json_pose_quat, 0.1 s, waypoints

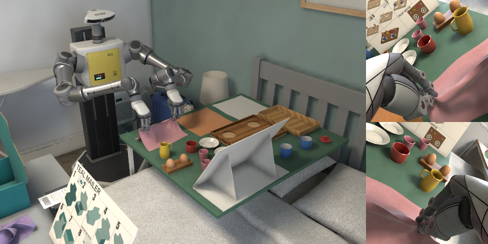R 729 -44 88, -3 0 -100, 100 -1 -3, 0, tips 18 45 135, 26 54 136, 4 52 135, -11 51 132. L 705 145 88, -5 0 -100, -100 0 5, 0, tips 19 -54 130, 28 -62 136, 5 -59 135, -11 -54 132. Base. Camera 2192 -778 978, -74 49 -47, 55 83 -1
{"right": {"position": [0.729, -0.044, 0.088], "rotation": [0.009, -0.709, -0.705, 0.010], "gripper": 0.000, "thumb": [0.018, 0.045, 0.135], "index": [0.026, 0.054, 0.136], "middle": [0.004, 0.052, 0.135], "ring": [-0.011, 0.051, 0.132]}, "left": {"position": [0.705, 0.145, 0.088], "rotation": [0.019, 0.707, -0.707, -0.019], "gripper": 0.000, "thumb": [0.019, -0.054, 0.130], "index": [0.028, -0.062, 0.136], "middle": [0.005, -0.059, 0.135], "ring": [-0.011, -0.054, 0.132]}, "base": [0.000, 0.000, 0.000]}

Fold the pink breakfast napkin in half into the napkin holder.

{"right": {"position": [0.728, -0.044, 0.140], "thumb": [0.023, 0.087, 0.112], "index": [0.018, 0.030, 0.123], "middle": [0.006, 0.041, 0.128]}, "left": {"position": [0.705, 0.145, 0.139], "rotation": [0.017, 0.704, -0.709, -0.017], "thumb": [0.022, -0.081, 0.114], "index": [0.021, -0.038, 0.125], "middle": [0.005, -0.048, 0.129], "ring": [-0.011, -0.055, 0.132]}}
